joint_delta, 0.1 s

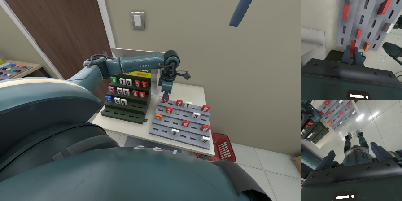R joints 154 13 -101 86 -29 100 -108, 288 -3 539, 0 0 -100, 0 -100 0, 110. L joints 72 47 -73 102 -101 95 -16, 467 219 159, 1 -1 -100, -92 -38 -1, 11. Torso joints 489. Base. Head 37 47. Camera 93 48 557, 55 41 -73, 60 -80 0

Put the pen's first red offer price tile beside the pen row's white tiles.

L475601511568513484470489 B500500500 E499499
